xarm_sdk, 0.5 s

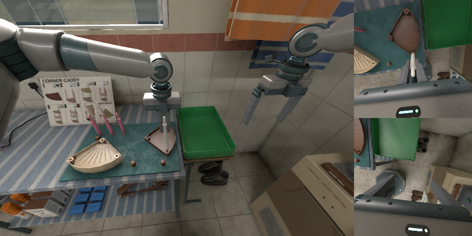R 476 -370 266, 0 0 -100, 0 -100 0, 128. L 532 7 194, 0 0 -100, -1 -100 0, 17. Base. Camera 140 -9 582, 76 -7 -64, -9 -100 0
right.set_servo_cartesian([476.4, -369.9, 266.4, -179.9, 0.1, 0.0])
right.set_gripper_position(850)
left.set_servo_cartesian([531.7, 7.1, 193.7, 179.9, -0.1, -0.4])
left.set_gripper_position(114)
base.move(0.0, 0.0, 0.0)

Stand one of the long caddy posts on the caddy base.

right.set_servo_cartesian([476.1, -370.1, 266.4, -179.9, 0.1, 0.0])
left.set_servo_cartesian([532.8, 6.5, 178.1, 179.9, -0.2, -0.5])
left.set_gripper_position(0)
